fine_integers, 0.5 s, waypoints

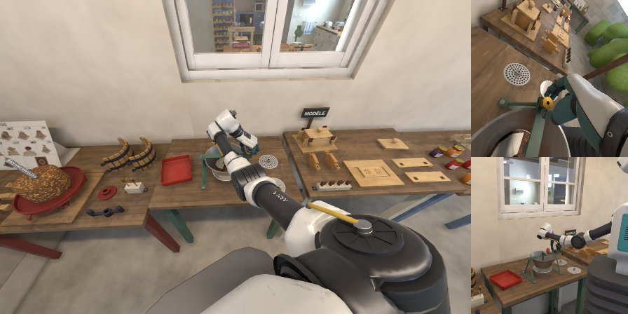R 534 -379 187, 0 0 -100, -56 -83 0, 26, tips 15 27 125, 24 67 126, 6 67 126, -10 40 66, -21 39 59. Base. Head -29 47. Camera 61 -41 760, 60 -33 -73, -48 -87 0
53354,-37897,18651,-30014,9226,-17,2566,1497,2667,12461,2366,6736,12560,643,6729,12570,-967,4047,6611,-2143,3948,5926,0,0,0,-5056,8135

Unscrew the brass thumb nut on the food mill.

53327,-37874,18611,-31334,1815,-27,657,1742,5026,11682,2190,5453,12162,542,5489,12088,-967,4047,6311,-2143,3948,5726,3,-4,3,-5051,8136
